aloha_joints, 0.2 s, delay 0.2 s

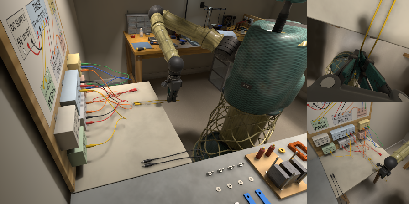R joints 139 68 33 142 -89 -71 92, 465 -306 22, 1 -1 -100, -45 -89 0, 3. Torso joints 572. Base. Camera 1171 255 676, -56 -57 -61, -73 69 3
[2.427, 1.193, 0.568, 2.470, -1.549, -1.238, 1.597, 0.03, 0.572, 0.000, 0.000, 0.000]

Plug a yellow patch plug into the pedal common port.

[2.425, 1.182, 0.566, 2.505, -1.551, -1.228, 1.638, 0.23, 0.572, 0.000, 0.000, 0.000]
